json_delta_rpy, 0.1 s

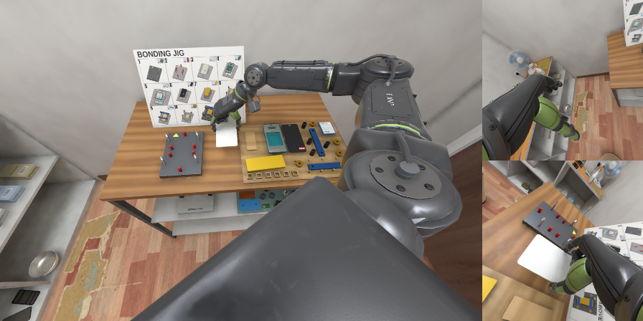R 486 -275 103, 2 -1 -100, 53 85 0, 49, tips 15 3 124, 15 91 125, 6 44 66, -10 40 59, -21 40 53. L 403 369 478, 0 0 -100, -100 0 0, 96, tips 15 12 123, 21 -106 124, 4 -106 125, -13 -107 122, -28 -104 102. Base. Head -37 56. Camera 79 -42 582, 45 -33 -83, -60 -80 0

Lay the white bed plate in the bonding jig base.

{"right": {"position": {"x": 7.5, "y": 20.7, "z": -0.1}, "grip": 0.36}}
